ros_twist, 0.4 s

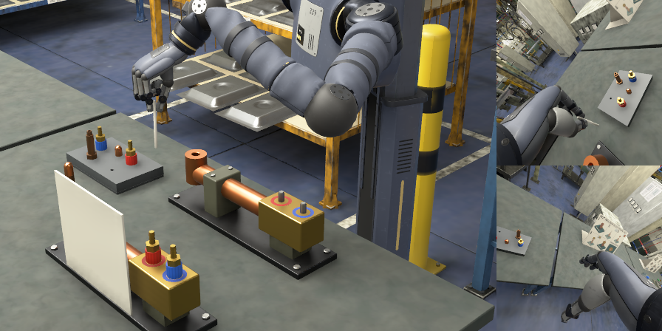R 474 -225 334, 0 0 -100, 100 0 0, 96, tips 15 -12 123, 21 106 124, 4 106 125, -13 107 122, -28 104 102. L 545 207 193, 5 -1 -100, -99 12 -5, 0, tips 15 -35 125, 17 -52 126, 6 -44 70, -10 -41 62, -21 -40 56. Camera 862 1681 822, -29 -84 -46, -94 34 -1

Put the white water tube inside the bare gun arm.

right_twist: {linear: {x: 0.000, y: 0.000, z: 0.000}, angular: {x: 0.00, y: 0.00, z: 0.00}}
right_gripper: {position: 0.096}
right_thumb: {thumb_x: 0.000, thumb_y: 0.000, thumb_z: 0.000}
right_index: {index_x: 0.000, index_y: 0.000, index_z: 0.000}
right_middle: {middle_x: 0.000, middle_y: 0.000, middle_z: 0.000}
right_ring: {ring_x: 0.000, ring_y: 0.000, ring_z: 0.000}
right_little: {little_x: 0.000, little_y: 0.000, little_z: 0.000}
left_twist: {linear: {x: -0.117, y: 0.118, z: 0.044}, angular: {x: 0.02, y: 0.00, z: 0.16}}
left_gripper: {position: 0.000}
left_thumb: {thumb_x: 0.000, thumb_y: 0.000, thumb_z: 0.000}
left_index: {index_x: 0.000, index_y: 0.000, index_z: 0.000}
left_middle: {middle_x: 0.000, middle_y: 0.000, middle_z: 0.000}
left_ring: {ring_x: 0.000, ring_y: 0.000, ring_z: 0.000}
left_little: {little_x: 0.000, little_y: 0.000, little_z: 0.000}
